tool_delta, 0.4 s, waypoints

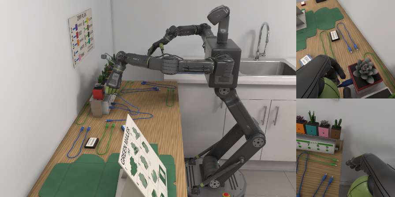R 56 565 2009, -14 90 -40, -94 0 33, 96, tips 15 -12 123, 21 106 124, 4 106 125, -13 107 122, -28 104 102. L -242 628 1464, -40 89 21, 6 -20 98, 9, tips 17 -30 106, 18 -65 108, 6 -44 74, -10 -41 64, -22 -40 57. Base. Camera 764, 0 41 91, 100 1 0

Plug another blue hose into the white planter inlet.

R500500500t500500500i500500500 L496500495499502501501t500500500i500500499m500500500r500500501l501500502 B500500500
